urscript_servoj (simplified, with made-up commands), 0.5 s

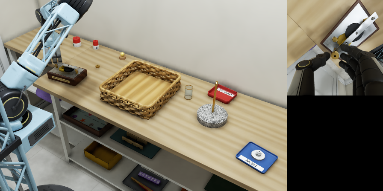R joints 16 53 65 105 -56 61 -153, 638 305 917, 0 1 -100, -73 -69 -1, 31, tips 0 -28 176, 30 25 178, 0 26 178, -30 24 178. Torso joints 468. Base. Camera -546 -991 1887, 69 40 -60, 49 -87 -2
servoj([0.2874, 0.9300, 1.1358, 1.8250, -0.9763, 1.0652, -2.6645])
rq_move(204)
set_thumb([0.000, -0.028, 0.176])
set_index([0.030, 0.025, 0.178])
set_middle([0.000, 0.026, 0.178])
set_ring([-0.030, 0.024, 0.178])
set_torso([0.468])
set_base([0.000, 0.000, 0.0000])

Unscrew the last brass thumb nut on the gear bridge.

servoj([0.1975, 0.8115, 0.9621, 1.8232, -0.8127, 0.9524, -1.8420])
set_thumb([0.000, -0.028, 0.175])
set_ring([-0.030, 0.025, 0.178])
